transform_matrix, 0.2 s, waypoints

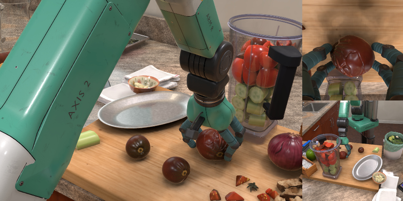R 486 405 977, 27 27 -93, -71 70 0, 67, tips 19 -43 147, 18 41 147, -18 41 147, -18 -40 147. Camera 170 -262 1455, 22 86 -46, 97 -23 4
matrix: -0.652 -0.710 0.265 0.486 -0.657 0.704 0.269 0.405 -0.378 0.001 -0.926 0.977; gripper: 0.067; thumb: 0.019 -0.043 0.147; index: 0.018 0.041 0.147; middle: -0.018 0.041 0.147; ring: -0.018 -0.040 0.147

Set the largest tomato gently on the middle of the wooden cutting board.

matrix: -0.654 -0.710 0.263 0.485 -0.658 0.705 0.266 0.404 -0.374 0.001 -0.928 0.978; gripper: 0.095; thumb: 0.019 -0.057 0.147; index: 0.018 0.057 0.147; middle: -0.018 0.057 0.147; ring: -0.018 -0.057 0.147
